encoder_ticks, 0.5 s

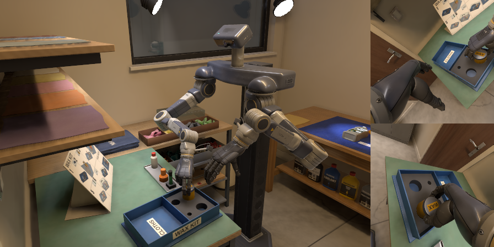R joints 6 58 -88 88 34 -61 42, 426 137 881, 0 0 -100, 69 72 0, 49, tips 16 14 125, 24 78 125, 6 79 125, -10 43 56, -22 42 51. L joints 87 64 -61 111 77 -87 -7, 417 361 1062, 0 0 -100, -94 33 0, 96, tips 15 12 123, 21 -106 124, 4 -106 125, -13 -107 122, -28 -104 102. Torso joints 617. Base. Camera 955 988 1576, -49 -80 -35, -85 53 -3
2115,2704,1042,3054,2432,1353,2522,49,16,14,125,24,78,125,6,79,125,-10,43,56,-22,42,51,3041,2779,1352,3305,2925,1056,1966,96,15,12,123,21,-106,124,4,-106,125,-13,-107,122,-28,-104,102,617,0,0,2048

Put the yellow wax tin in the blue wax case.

2116,2686,1033,3041,2415,1370,2521,34,17,36,121,23,68,124,6,67,122,-11,44,55,-22,42,51,3041,2778,1352,3306,2925,1056,1966,96,15,12,123,21,-106,124,4,-106,125,-13,-107,122,-28,-104,102,617,0,0,2048
